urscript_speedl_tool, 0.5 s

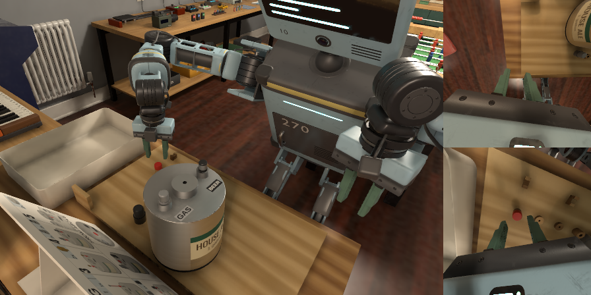R -171 552 679, 0 100 -1, 100 0 -7, 42. L 249 356 330, 0 100 0, -63 1 77, 30. Base. Camera 1432, 3 61 80, 100 -5 0

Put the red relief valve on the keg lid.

speedl(in_tool([-0.002, -0.001, 0.071, 0.00, 0.00, 0.00]), a=5) # right
rq_move(157) # right
speedl(in_tool([0.000, 0.000, 0.000, 0.00, 0.00, 0.00]), a=5) # left
rq_move(186) # left
set_base([0.000, 0.000, 0.000])
